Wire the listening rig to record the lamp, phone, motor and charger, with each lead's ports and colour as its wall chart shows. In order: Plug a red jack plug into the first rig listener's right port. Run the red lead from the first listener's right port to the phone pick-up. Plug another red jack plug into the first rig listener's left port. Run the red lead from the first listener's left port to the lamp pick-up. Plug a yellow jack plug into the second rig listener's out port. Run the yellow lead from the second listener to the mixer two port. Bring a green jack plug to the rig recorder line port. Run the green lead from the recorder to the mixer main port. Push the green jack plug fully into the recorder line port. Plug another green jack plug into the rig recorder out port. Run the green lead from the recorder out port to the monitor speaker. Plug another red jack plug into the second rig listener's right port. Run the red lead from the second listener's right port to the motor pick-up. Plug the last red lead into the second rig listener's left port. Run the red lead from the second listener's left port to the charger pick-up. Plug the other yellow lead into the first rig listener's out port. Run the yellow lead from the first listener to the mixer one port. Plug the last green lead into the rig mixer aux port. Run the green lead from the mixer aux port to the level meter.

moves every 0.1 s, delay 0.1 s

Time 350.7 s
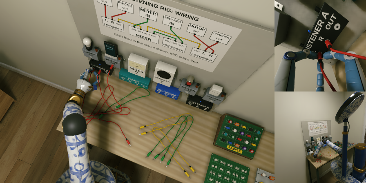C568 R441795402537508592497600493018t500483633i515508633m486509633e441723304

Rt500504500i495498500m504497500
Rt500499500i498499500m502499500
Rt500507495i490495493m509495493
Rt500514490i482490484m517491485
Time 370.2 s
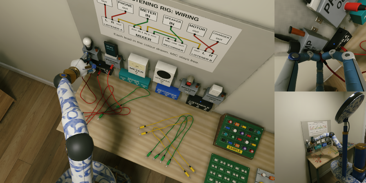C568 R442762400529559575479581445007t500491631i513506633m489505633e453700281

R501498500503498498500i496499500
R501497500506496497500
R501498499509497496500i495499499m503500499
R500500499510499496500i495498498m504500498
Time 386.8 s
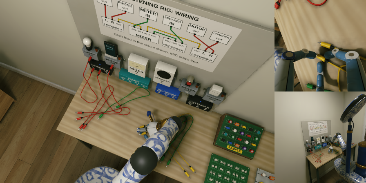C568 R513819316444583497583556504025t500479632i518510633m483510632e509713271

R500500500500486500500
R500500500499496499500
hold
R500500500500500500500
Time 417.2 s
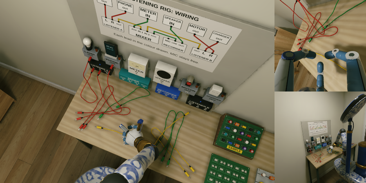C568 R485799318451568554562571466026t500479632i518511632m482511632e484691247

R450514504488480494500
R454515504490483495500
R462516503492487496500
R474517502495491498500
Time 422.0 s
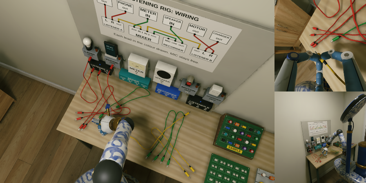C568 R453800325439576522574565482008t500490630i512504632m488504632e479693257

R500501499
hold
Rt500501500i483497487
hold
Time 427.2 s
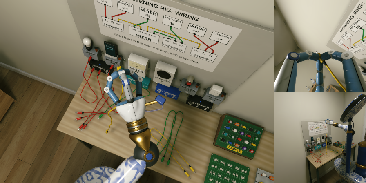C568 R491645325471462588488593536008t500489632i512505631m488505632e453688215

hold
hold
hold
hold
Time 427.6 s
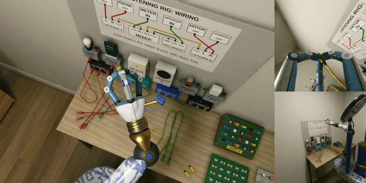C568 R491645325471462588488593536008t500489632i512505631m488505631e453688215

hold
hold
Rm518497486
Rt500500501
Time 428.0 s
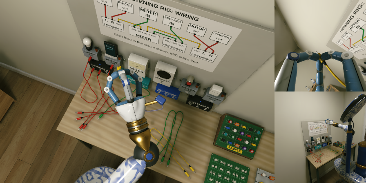C568 R491645325471462588488593536008t500489632i512505631m488505631e453688215

Ri483498487
hold
hold
hold
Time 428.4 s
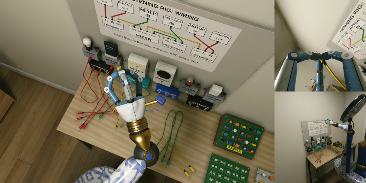C568 R491645325471462588488593536009t500488632i512505631m488505631e453688215

hold
hold
hold
hold
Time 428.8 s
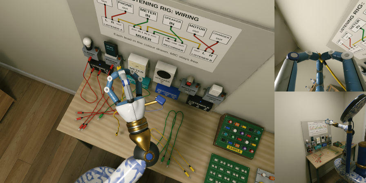C568 R491645325471462588488593536009t500488632i512505631m488505631e453688215

hold
hold
hold
hold
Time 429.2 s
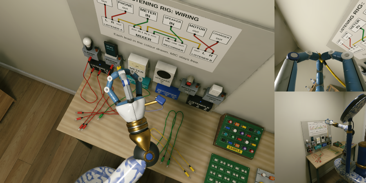C568 R491645325471462588488593536009t500488632i512505631m488505631e453688215

hold
hold
hold
hold
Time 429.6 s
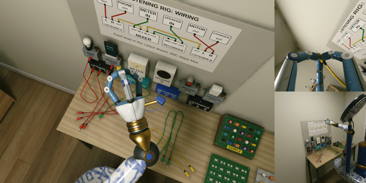C568 R491645325471462588488593536009t500488632i512505631m488505631e453688215

hold
hold
hold
hold
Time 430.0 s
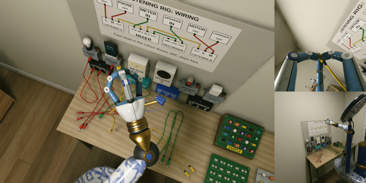C568 R491645325471462588488593536009t500488632i512505631m488505631e453688215

Rm517497487
hold
hold
hold
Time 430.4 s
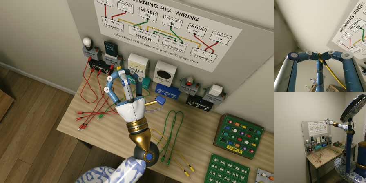C568 R491645325471462588488593536009t500488632i512505631m488505631e453688215

hold
hold
hold
hold
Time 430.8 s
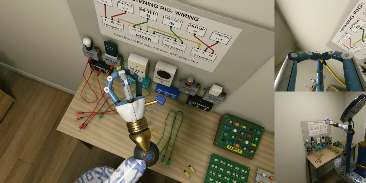C568 R491645325471462588488593536009t500488632i512505631m488505631e453688215

hold
hold
hold
Rt500501499
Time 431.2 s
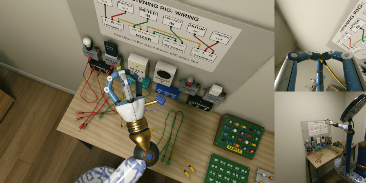C568 R491645325471462588488593536009t500488632i512505631m488505631e453688215

hold
hold
hold
hold
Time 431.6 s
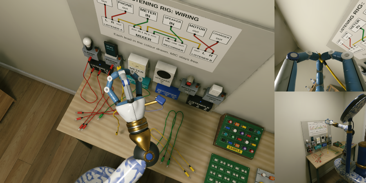C568 R491645325471462588488593536009t500488632i512505631m488505631e453688215

hold
hold
hold
Rm517498487
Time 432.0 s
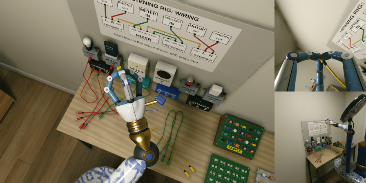C568 R491645325471462588488593536009t500488632i512505631m488505631e453688215

hold
hold
hold
hold
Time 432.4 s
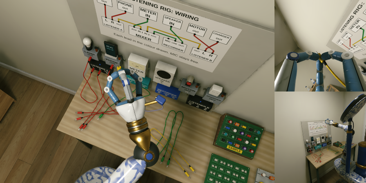C568 R491645325471462588488593536009t500488632i512505631m488505631e453688215

hold
hold
hold
hold
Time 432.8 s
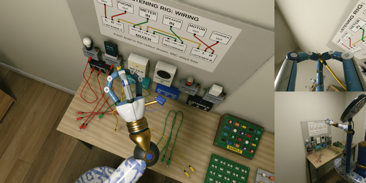C568 R491645325471462588488593536009t500488632i512505631m488505631e453688215

hold
hold
R499499500
R494499498500498500500
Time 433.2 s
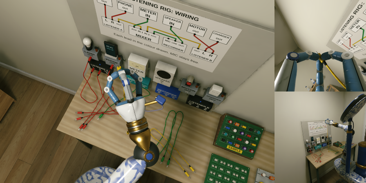C568 R491645325471462588488593536009t500488632i512505631m488505631e453688215

R488500497500497500500
R486500496500496500500
R485500496500496500500
R485500496500495500500
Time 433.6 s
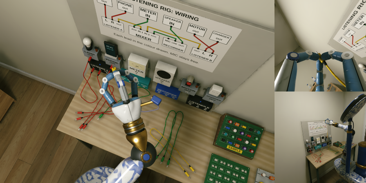C568 R487645324467462587487593535009t500488632i512505631m488505631e452688213

R484500496500495500500
R486503497500496500500
R486507496500496500500
R485510496500495500500
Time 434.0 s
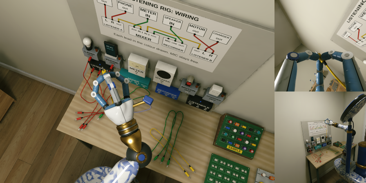C568 R480646323462462584484593534009t500488632i512505631m488505631e450689211

R485512496500495500500
R486518496499495500500
R486524496499495499500e493503496
R485528497500495499500
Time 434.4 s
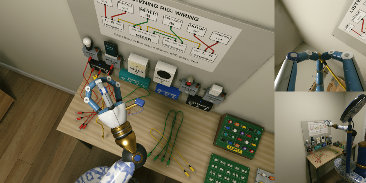C568 R473652321456462581481593533009t500488632i512505631m488505631e449690208

R488530497500496500500
R501528497500500500500
R514525497499504500500
R522525497497504500500
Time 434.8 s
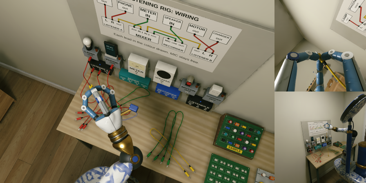C568 R469665319453461580480592533009t500488632i512505631m489505631e447691206

R526528496496503500500
R530534495494503500500
R535540493491504501500
R539544492489505501500
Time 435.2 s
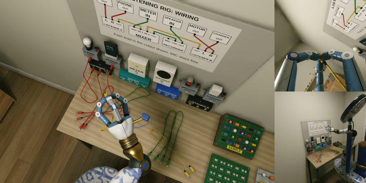C568 R480678317458466584482594529009t500488632i512505631m489505631e448690208

R540545492488506501500
R540545492487507501500
R540546492486507502500
R540546492485508502500
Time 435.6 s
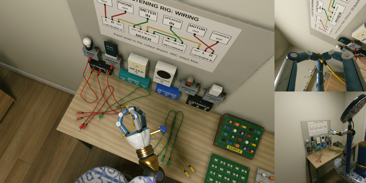C568 R498698313467480592481597514009t500488632i512505631m489506631e453688213

R540545493484508501500
R540545496483508501500
R541545500483509502500i483498488
R539545504484509502500
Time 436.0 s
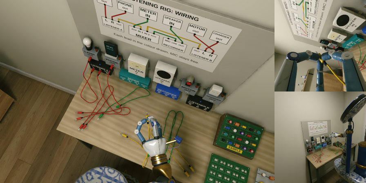C568 R516720310478501598479598494009t500488632i511505631m489506631e461687220

R539545508483510502500
R539545514483510502500m516497488
R538543518483509502500
R538543521484509502500
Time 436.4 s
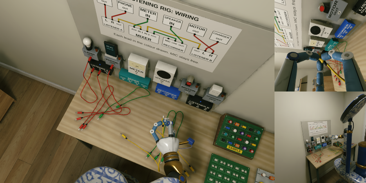C568 R534741314491525596473593474008t500488632i511505631m489506631e472687229

R537542523485509501500
R536542524485509501500
R537542525486509501500
R536543525487508501500
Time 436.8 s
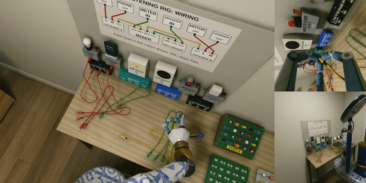C568 R551761323500547588466583456009t500488632i511505631m489506631e486690240

R535543525488508501500e530518528
R530540525491507500500
R524536523493506500500
R517531521494504500500
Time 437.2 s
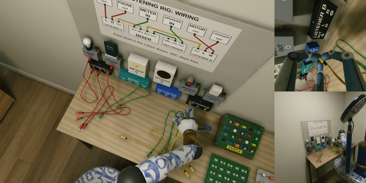C568 R566780333507562578459573446009t500488632i511505631m489506631e499698253

R511525517496503500500
R507519514
R504515512
R502509507
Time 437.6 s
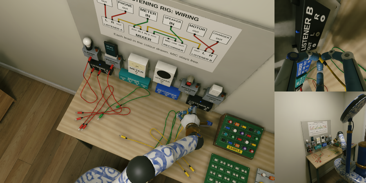C568 R572793340510567574456569442009t500488632i512505631m489506631e506705262

hold
hold
hold
hold
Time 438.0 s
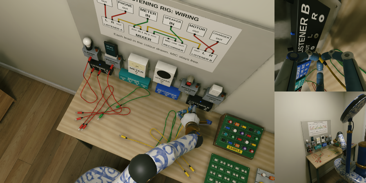C568 R573795341510567574456570443009t500488632i512505631m489506631e507707263

R500499503503502498500
R501499504507504497500i484498489m516497489
R502500504508505497500t500500501
R503500503508505497500m515497489
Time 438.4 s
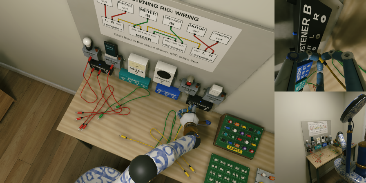C568 R573795343515562577456574449009t500488632i512505631m489506631e507707262

R501500502505503498500
hold
R500499500t500501500m515497490
hold
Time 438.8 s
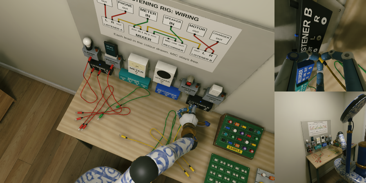C568 R574795344519557580456578455009t500488632i511505631m489506631e508707261

hold
Ri485498490
R501500501
R501500502500499499500
R501500503t500501499
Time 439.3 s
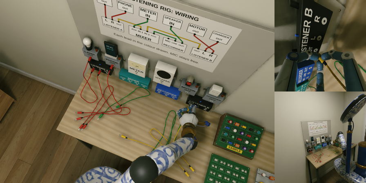C568 R574795344519557580456578455009t500488632i512505631m489506631e508707261

R502500503500499500500
R502500503
R501500503
R501499503
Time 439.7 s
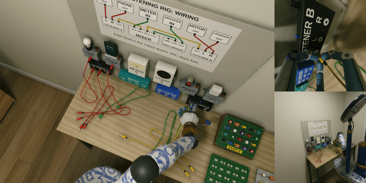C568 R575795345518557580458578454009t500488632i512505631m489506631e509707262

Rm514497490
hold
hold
R499501499503504500500
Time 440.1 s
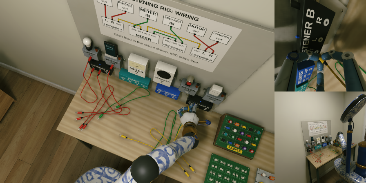C568 R575795345518557580458578454009t500489631i512506631m489507631e509708262

R497502496505507499500
R497502496503505499500
hold
hold
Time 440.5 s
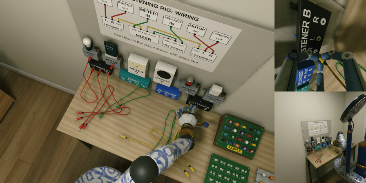C568 R574795344524553581456581461009t500488632i511506631m489507631e508707261

hold
R499500501498497501500
R499501502496496501500
R501501502497497501500
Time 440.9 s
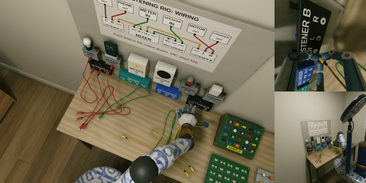C568 R574795344523554581456580459009t500488632i511506631m489507631e508707261

R501500503
R502499503
R501499503
hold
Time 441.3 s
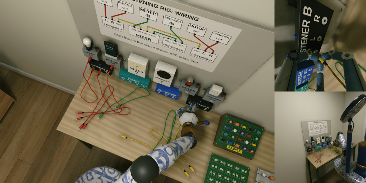C568 R574795345520556580456578456009t500488631i511506631m489507631e509707262

R500500501
hold
hold
R500499501504501498500
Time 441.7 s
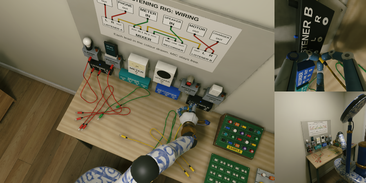C568 R575795346520556580456578456009t500488631i511506631m489506631e509708262

R500498501509502496500
R500498500511502496500
R501499500510503496500t500505495i489494492m511494492
R502499502506502497500
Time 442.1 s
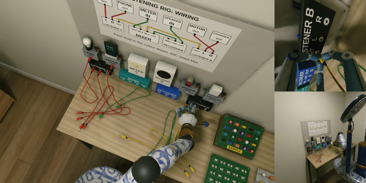C568 R574795346524547585459584465009t500489631i511506631m489506631e510708261

hold
R501499503t500502499
R501499503
R501501503t500501500
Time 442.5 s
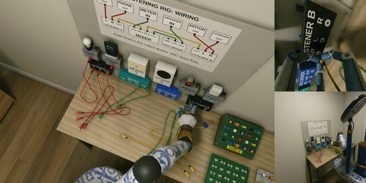C568 R575794346527542587461587471007t500491628i512505631m488505631e511709262

R501503503
R500502503i488496492
R500500502
Rm512496493
